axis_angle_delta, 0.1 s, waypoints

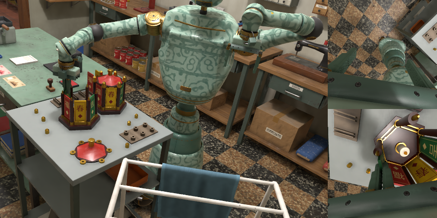R 481 -496 149, -1 0 -100, -5 100 0, 4. L 353 239 409, 0 0 -100, 0 -100 0, 110. Base. Camera 1612 238 852, -85 -20 -50, -30 95 13

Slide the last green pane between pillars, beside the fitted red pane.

right position: 0.0 -0.1 -0.5; rotation: 0.27 -0.33 0.90 0.9; gripper: 0.0
left position: 0.0 0.0 0.0; rotation: -0.63 0.78 -0.03 0.4
base: 0.0 0.0 0.0
